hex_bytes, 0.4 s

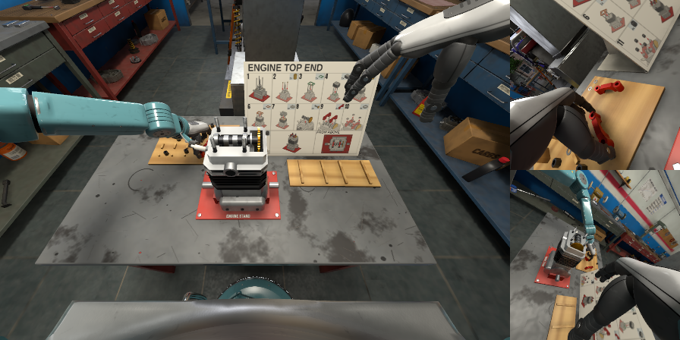R 217 167 251, 0 100 0, -86 0 50, 96, tips 16 -12 123, 21 105 124, 4 106 126. L -185 468 431, 0 100 0, -36 0 -93, 47, tips 15 -5 125, 15 -90 126, 6 -43 70. Base. Head 0 55. Camera 496, 0 82 57, 100 0 0

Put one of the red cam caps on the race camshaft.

8008008008008008000118008008008008008008008008007FF8007D5800800800AA08057F18008008008008007FF7CD800800800800800
